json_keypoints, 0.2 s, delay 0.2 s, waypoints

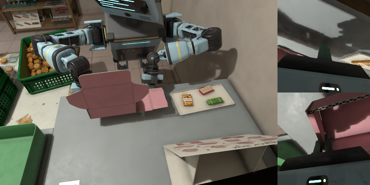R 578 -276 115, 26 1 -96, -3 100 0, 9. L 494 47 27, 58 -13 -81, -4 98 -18, 0. Base. Camera 1121 -85 808, -64 6 -76, 12 99 -2
{"right": {"points": [546.5, -277.2, 230.5, 578.5, -290.4, 114.7, 577.6, -261.5, 114.7]}, "left": {"points": [424.1, 62.2, 123.3, 493.2, 56.8, 24.9, 493.9, 37.2, 28.5]}, "base": [0.0, 0.0, 0.000]}

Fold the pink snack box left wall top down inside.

{"right": {"points": [546.5, -276.8, 175.5, 578.3, -285.9, 59.7, 577.8, -265.9, 59.7]}, "left": {"points": [423.8, 60.2, 135.3, 492.9, 54.9, 36.9, 493.6, 35.2, 40.4]}, "base": [0.0, -0.1, -0.001]}
